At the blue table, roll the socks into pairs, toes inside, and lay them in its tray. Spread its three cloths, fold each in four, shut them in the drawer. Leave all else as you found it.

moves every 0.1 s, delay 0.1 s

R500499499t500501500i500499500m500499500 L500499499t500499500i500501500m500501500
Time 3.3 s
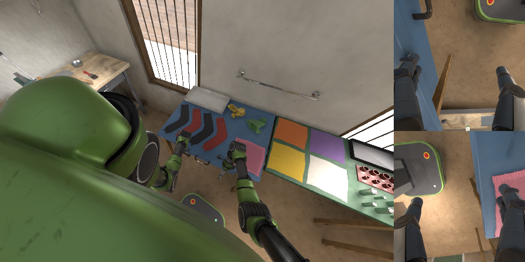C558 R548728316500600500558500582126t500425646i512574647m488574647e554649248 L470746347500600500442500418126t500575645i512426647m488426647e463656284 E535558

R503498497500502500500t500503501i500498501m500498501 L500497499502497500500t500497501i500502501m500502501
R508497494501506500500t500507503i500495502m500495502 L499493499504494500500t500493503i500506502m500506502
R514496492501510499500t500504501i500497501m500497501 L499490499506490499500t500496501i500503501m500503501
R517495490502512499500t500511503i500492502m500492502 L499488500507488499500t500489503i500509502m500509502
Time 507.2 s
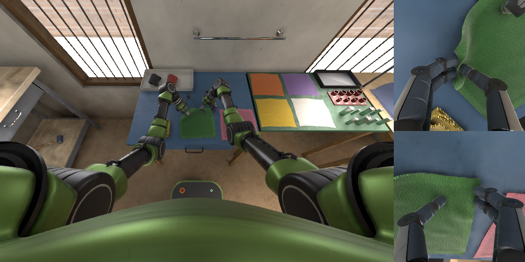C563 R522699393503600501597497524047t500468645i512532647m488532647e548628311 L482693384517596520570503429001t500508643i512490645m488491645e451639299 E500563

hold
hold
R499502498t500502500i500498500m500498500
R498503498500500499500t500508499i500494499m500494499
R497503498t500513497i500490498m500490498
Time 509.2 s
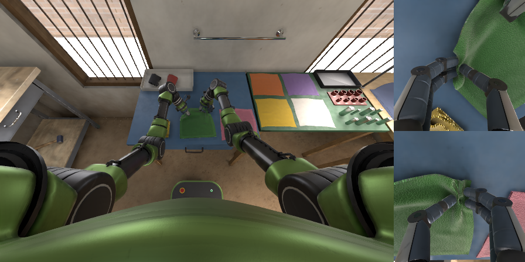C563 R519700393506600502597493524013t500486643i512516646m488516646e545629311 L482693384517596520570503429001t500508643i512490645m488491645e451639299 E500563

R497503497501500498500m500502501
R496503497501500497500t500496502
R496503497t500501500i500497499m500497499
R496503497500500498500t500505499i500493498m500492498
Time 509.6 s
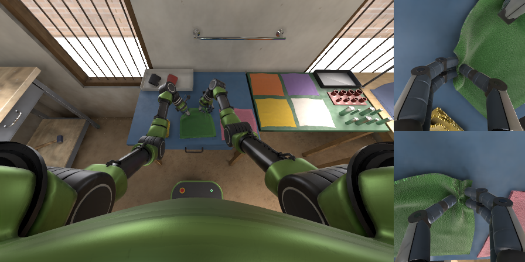C563 R518700392508600503597491523015t500486644i512518646m488518646e545629311 L482693385517596520570503429001t500508643i512490645m488491645e451639299 E500563

R497503497500500498500t500508497i500490497m500490497
R497503497500500497500m500491497
Rt500506498i500493498m500492498
hold
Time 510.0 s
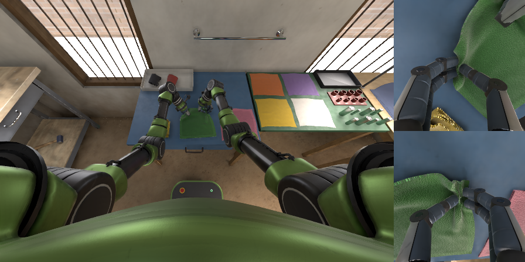C563 R517700392511599503597489523006t500490642i512513645m488515645e544629310 L482693384517596520570503429001t500508643i512490645m488491645e451639299 E500563

hold
Ri500493498m500491497
Rt500506498
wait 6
R500500497501499502500
R501498497503498504500 L500499499501501500500
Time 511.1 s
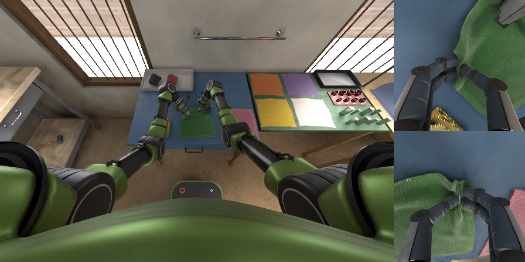C563 R517700392512599503596487523006t500491642i512513645m488515646e543629310 L482693384517596520570503429001t500508643i512490645m488491645e451639299 E500563

R501496496504497506500 L500499498
R502494496504497507500 L500499497502501499500
R502493496504497507500t500507497i500493497 L500498497502501499500
R502492496504497507500 L500498497502502499500
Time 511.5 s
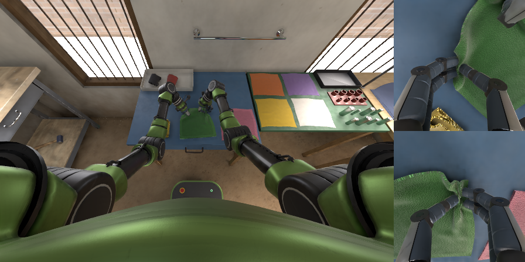C563 R517699391506600507596492526006t500490643i512512645m488514646e545632306 L482693384517596521570503428001t500508643i512490645m488491645e451640298 E500563

R502492496505497507500 L500498497
R502492496505497507500i500493498 L500498497502502500500
R501492495505497508500 L500498497
R501491495505497508500 L500498496502502500500
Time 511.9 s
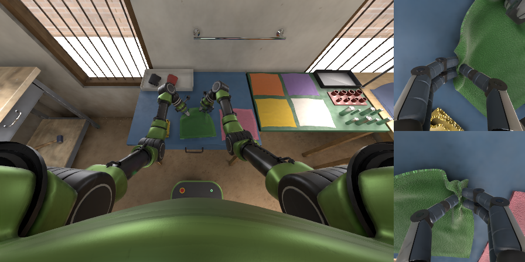C563 R517697390498599513596499529005t500490643i512512645m488513646e548636302 L482693383519596523568504427001t500508643i512490645m488491645e450640297 E500563

R502492495505497508500m500492497 L500497496502502499500
R502492494506496508500 L500497495502502499500
R502492494507495507500t500508497 L500497495504503499500
R502492493508493506500 L500497495505504499500
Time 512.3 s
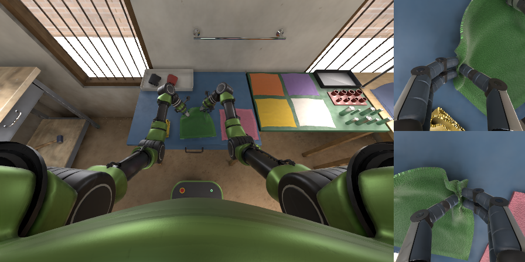C563 R517694389487597519594506533005t500490643i512511645m488513646e550639298 L482692382520595525567505426001t500508643i512490645m488491645e450641295 E500563

R502491493509492504500 L500496494506505499500
R501492492509491503500 L500494493507505498500
R501492491510490502500 L500493492508506498500
R501492490510490501500 L500493492508506498500
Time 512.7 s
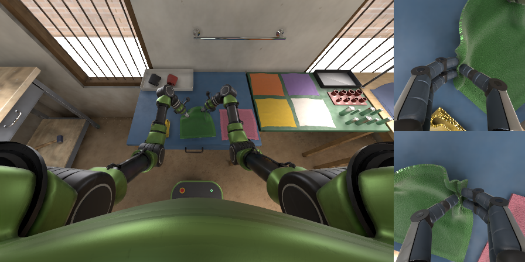C563 R518691387480594527591508542005t500490643i512511645m488513645e552643293 L482691381523593530563510423001t500508643i512490645m488491645e449644292 E500563

R501492489510490501500m500493498 L500493492508507498500
R502492490511490502500i500493497 L499493491508507498500
R502493489511490502500 L499493491509507498500
R502493489511490502500t500508497i500492497m500494498 L500493490509507498500
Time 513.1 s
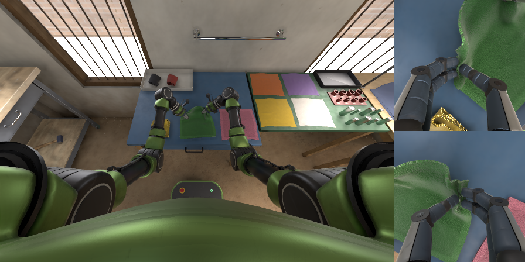C563 R518688384474590536585503553003t500491643i512512646m488510645e553646287 L482688379528589537557516419001t500508643i512490645m488491645e449646287 E500563

R501495488511489501500 L500494490509507498500
R502495489511488500500 L500494490509507499500
R502496489512486497500 L499495491509508501500
R502496489512485494500 L500496491510510503500i500507497
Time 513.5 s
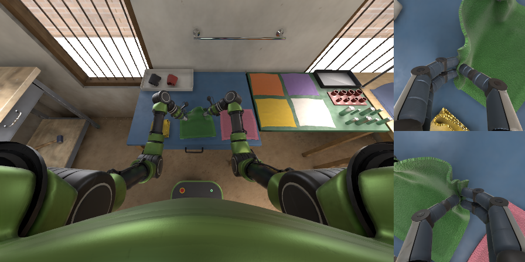C563 R519686381468584544577496564002t500491643i512512646m488509645e554648281 L482686376533584544550524417000t500508643i512490645m488491645e448649281 E500563

R501497488513484493500 L500497490510511504500t500493497
R501496488513483492500 L500497490510511504500
R501497488513483492500 L500496489510510504500
R501497489512484492500t500508497 L500497490510510504500
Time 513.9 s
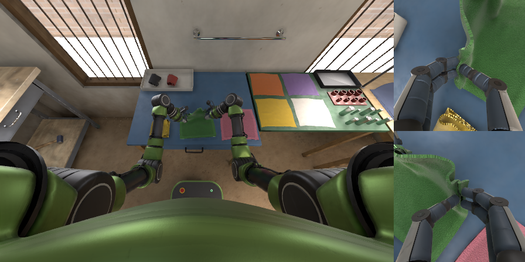C563 R519685377465579550563480575002t500492643i512512646m488509645e554650277 L482685373536579549539535415000t500508643i512490645m488491645e448651276 E500563

R501498491508489494500 L500498493507507503500
Ri500491497m500495498 L500499496
hold
Rm500494498
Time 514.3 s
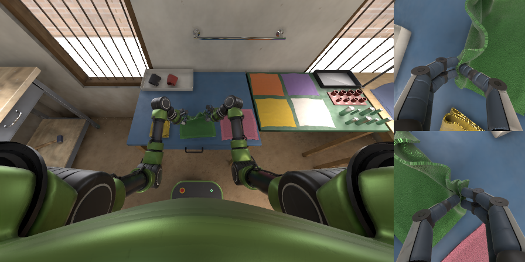C564 R517682371463576553549467581001t500492643i512512646m488509645e552649271 L479682367537576553530544416000t500508643i512490645m488491645e446650268 E500563

hold
L500499499
Rt500508496
hold
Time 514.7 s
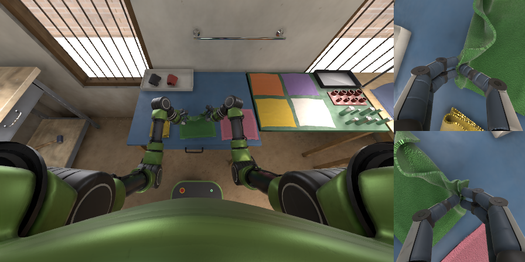C563 R519684374463576553549467581001t500492643i512512646m488508645e554651274 L482684370537576553530544415000t500508643i512490645m488491645e447652272 E500563

R500499499501499500500 L500499499501500500500
R500499496505495498500 L500499496504503501500
R501499492509490495500 L500499493507507502500
R501498489512486493500 L500498490509510504500
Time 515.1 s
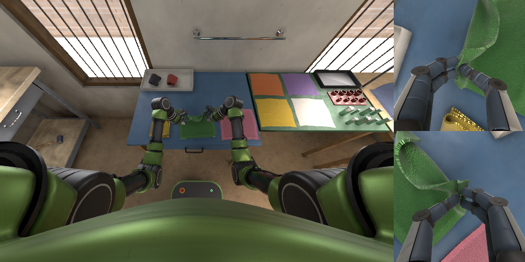C564 R517682371463576554547466581001t500492643i512512646m488508645e552649270 L479682367537576554529546416000t500508643i512490645m488491645e446650267 E500563

R502499488513484492500 L500498490510511504500
R501499488512484491500 L500499490509510505500
R501501488510485490500 L500501491508509506500
R501501489509486489500 L500501491507509507500
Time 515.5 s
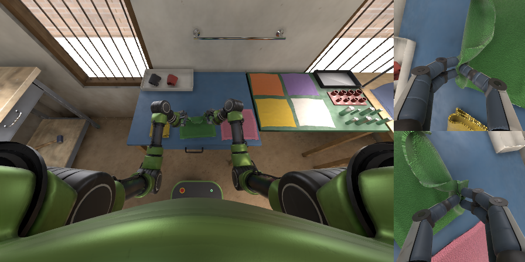C564 R518682368459571558529450582000t500492643i512511646m488508645e552651265 L479682364541571557517556419000t500508643i512490645m488492645e445651263 E500563

R501501489509486489500 L500502490506509507500
R501502489509486489500 L500502490506509507500m500506498
R501502489509487490500 L500503491506509507500
R501503489509487490500 L500503491506509506500
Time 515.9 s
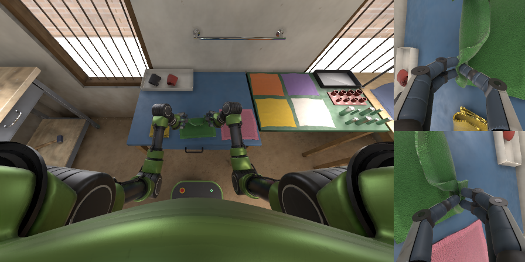C564 R518682364458570558507439579000t500492643i512511646m488508645e552651261 L480682361541570558503563422000t500508643i512490645m488492645e445652259 E500563

R501504489509487490500 L500503491506508506500t500493497
R501504490509487489500 L500504491506508506500
R502505490508488489500 L500505491506508507500
R501503490508488490500 L501504492505508506500
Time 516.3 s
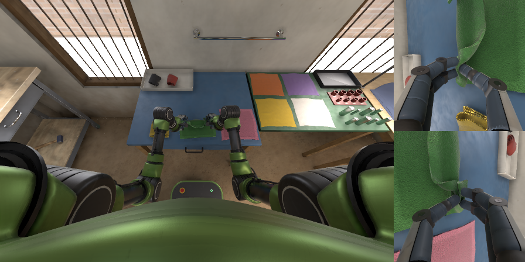C564 R518684361458569559487431571000t500493643i512511646m488508645e552652257 L479684358542569559491568427000t500508643i512490645m488492645e445653255 E500563

R501504490507488491500 L501503492505508506500
R501504490507489492500 L500504492504507505500
R501504491506491493500 L500504492504506505500
R501504491505492493500 L500504492503505504500
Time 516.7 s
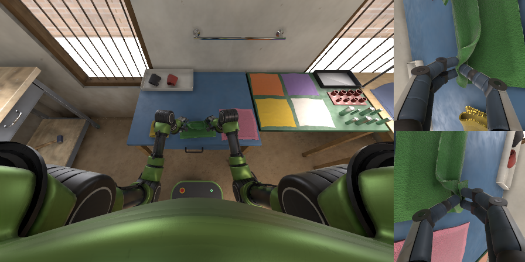C564 R519685358457568559470427562000t500493643i512511646m488508645e552653252 L480685356543568559479571433000t500508643i512490645m488492645e445653251 E500563

R501504491504493494500 L500504492503505504500
R501505492504493494500 L500505493503505503500
R501505492504493495500 L500505493503505503500
R501505492504493495500 L500505493502505503500
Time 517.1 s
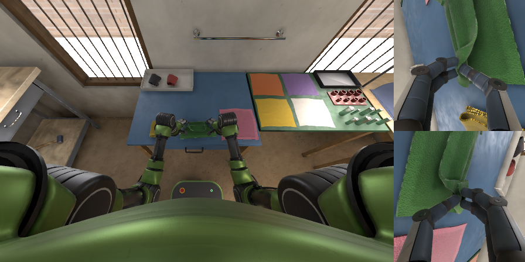C564 R519687355457568559459427554000t500493643i512511646m488507645e553653249 L480687353543568559471572437000t500508643i512490645m488492645e444653248 E500563

R501505492504493495500 L500505493502504504500
R501506492504493495500 L500505494502504504500
R501505493504494495500 L500505494502504503500
R501505493503494495500 L500505495502504503500i500507498
